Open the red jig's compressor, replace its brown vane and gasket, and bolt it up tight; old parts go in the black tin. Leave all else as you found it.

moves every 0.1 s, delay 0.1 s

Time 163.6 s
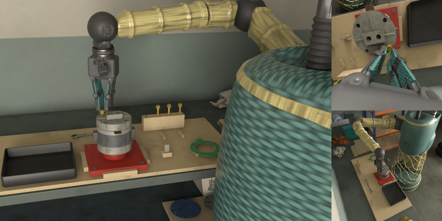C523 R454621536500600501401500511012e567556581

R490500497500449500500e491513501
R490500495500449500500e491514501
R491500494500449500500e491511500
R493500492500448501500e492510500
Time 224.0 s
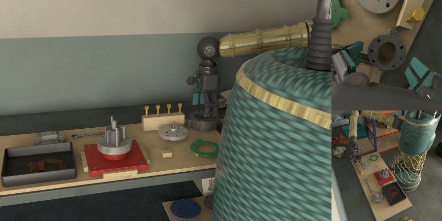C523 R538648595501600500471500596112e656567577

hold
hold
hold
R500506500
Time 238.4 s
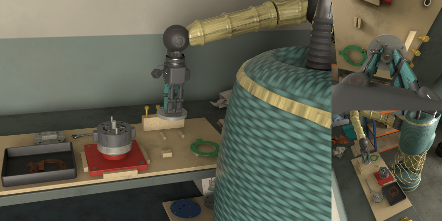C523 R507631567500600500472500596028e625549582

R465468459
R461481454
R460491452e449483496
R461496454
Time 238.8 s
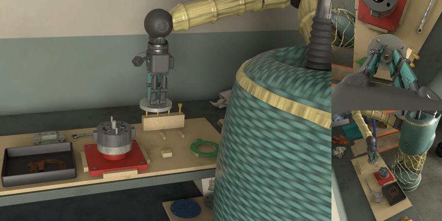C523 R492619548501600501472500596028e609537579

R465499458
R473503467499500501500
R482506478
R491504490
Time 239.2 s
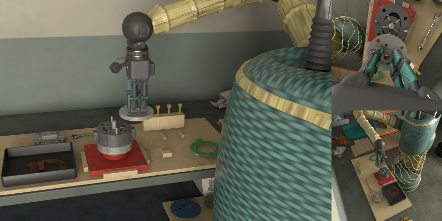C523 R479620531501600500472500596028e589531576

hold
hold
hold
R491500497
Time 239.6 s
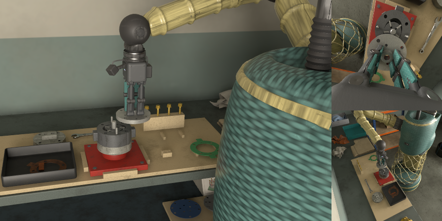C523 R478620530500600500472500596028e586531575

R481500495
R474499493
R473499492
R479501493
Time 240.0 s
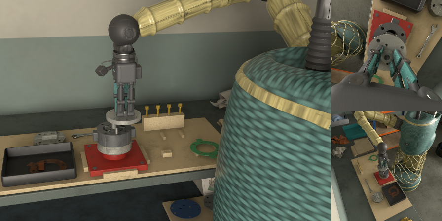C523 R469621527500600500472500596028e578531574

R485503496
R492502498
hold
hold
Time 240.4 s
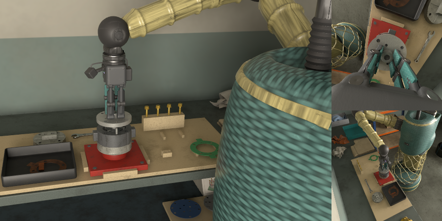C523 R464622526500600500472500596028e571531572

hold
hold
R500501500
R500503500
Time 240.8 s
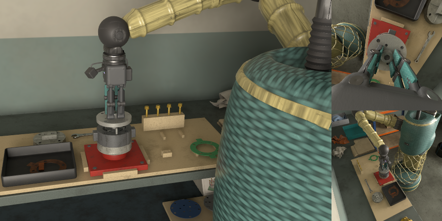C523 R464622526500600500472500596028e571531572

R500504499
R500504499
R500505500
R500504500
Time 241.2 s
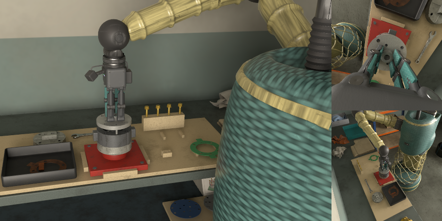C523 R464624526500600500472500596028e570532572

R500504500
R500504500
R500504500
R500504500
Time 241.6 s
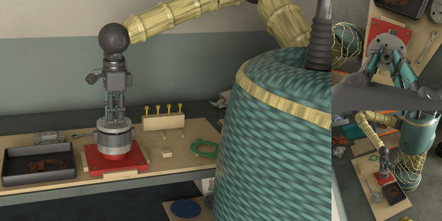C523 R464626526500600500472500596028e570533573

R500504500
R500504500
hold
R500501500
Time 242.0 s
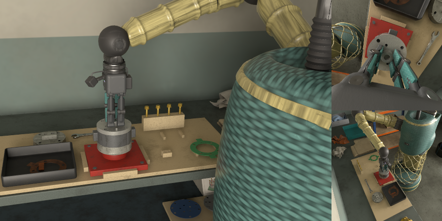C523 R464628526500600500472500596028e569533573

hold
hold
hold
R500501500500500500515
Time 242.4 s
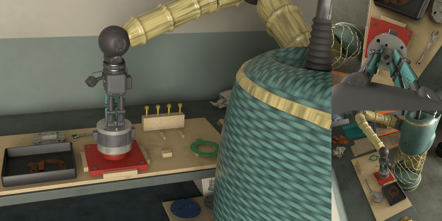C523 R464628526500600500472500596028e569533573

hold
R500500499
hold
R500497499
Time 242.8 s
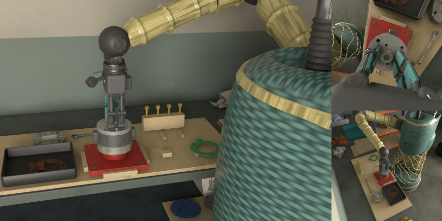C523 R464628525500600500472500596043e569534573

R500487500
R503477502500498500500
R519479509501488500497
R536488518501476499496e543510514
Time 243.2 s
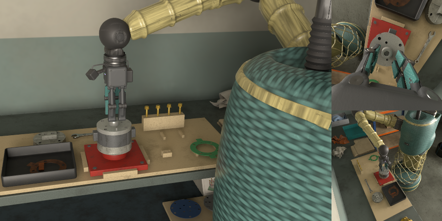C523 R465622526499600500468500595043e571531572

R548495526500468499500e555519518
R553499529500465500500
R555501528500464500500
R555501528501463499495
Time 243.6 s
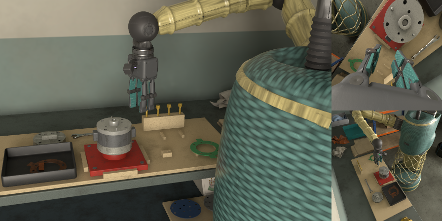C523 R486619538499600500428499569039e594538579

R555501529501463499500
R554503529501462499500
R553508527501460499500
R551515526501459498496e556534496
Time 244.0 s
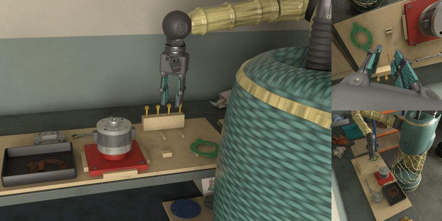C523 R509620552499600500402499518034e623548582

R544528523501466498500
R537540520500474499500
R527546514500485499500
R517547508
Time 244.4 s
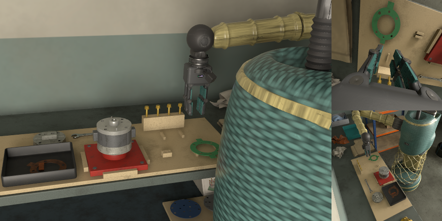C523 R527634562499600500404499472030e645563580

R507540503
R502530501
R501516500
hold
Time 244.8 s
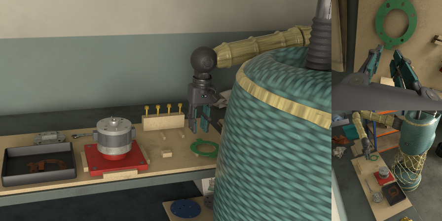C523 R531650564500600500404500471030e649570581

hold
hold
hold
hold
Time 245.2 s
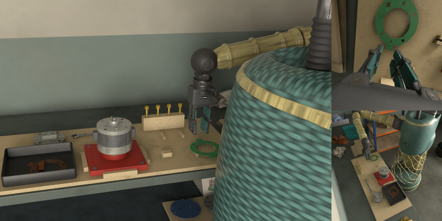C523 R531650564500600500404500471030e649570581

R499508501
R498515502
R498517501
R499514500e498507502
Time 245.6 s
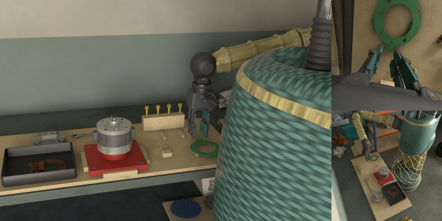C523 R530655564500600500404500471030e648571581

R500507499
hold
hold
R499500500500500500470
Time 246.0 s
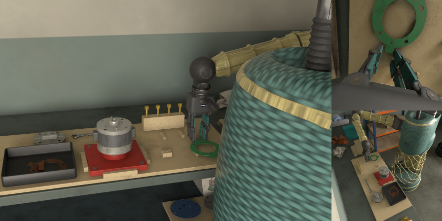C523 R530657564500600500404500471030e647573582

hold
hold
R500499499
hold
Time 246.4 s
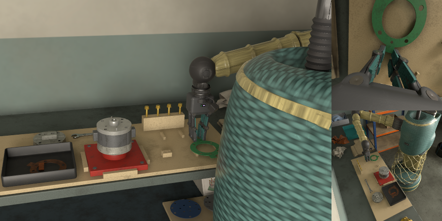C523 R530658564500600500404500471019e647573582

hold
hold
R500496500
R500492500
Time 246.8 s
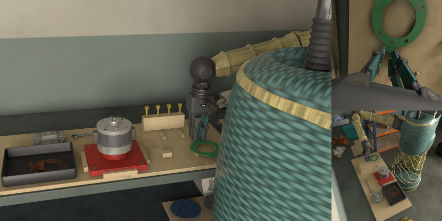C523 R530657564500600500404500471019e647573582

R500489499
R499485499
R498473499
R495460499
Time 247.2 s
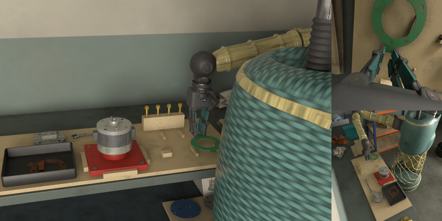C523 R530651564500600500404500471019e648571581

R487451496
R476448494e478477504
R463454491
R452466489
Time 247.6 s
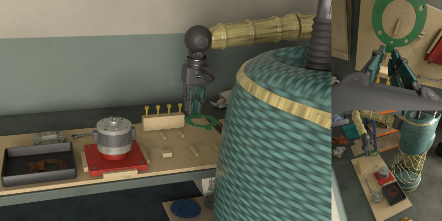C523 R523630562500600500404500471019e644563581

R444479487
R441489485
R440495485
R439499485e436491503
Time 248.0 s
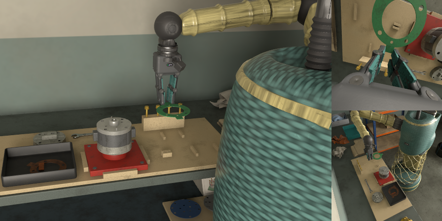C523 R498622556501600500404501471019e619551584

R438501486500501501500
R439501486
R443501486
R450503487
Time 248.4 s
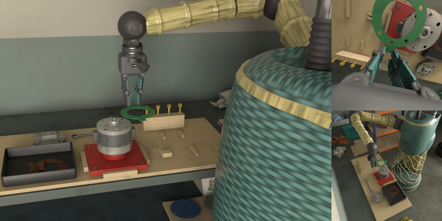C523 R472622548501600500404501472019e590546583

R464510492
R478515496
R491511499
hold
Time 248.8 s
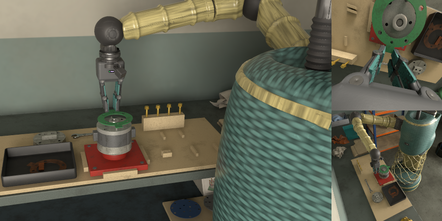C523 R458626545500600500404500472019e573547580

hold
hold
hold
R499501500
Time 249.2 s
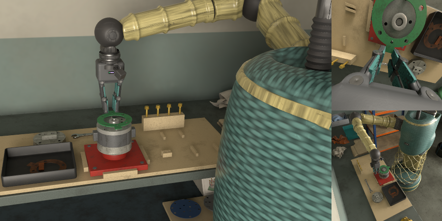C523 R458626545500600500404500472019e572547580

R498502500500499500500
R498503500
R499504500
R500504500
